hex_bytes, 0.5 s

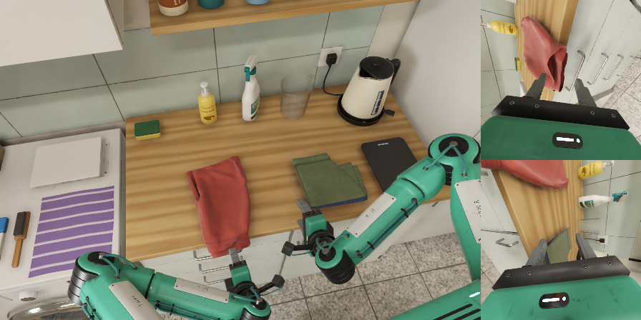R 157 857 400, -22 50 84, -12 -87 49, 60. L -33 965 296, -23 56 80, 16 83 -53, 60. Base. Camera 1871, -1 83 56, 100 2 0

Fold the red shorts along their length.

8027F880080080080073D7EC82284D83A7FE804465800800800
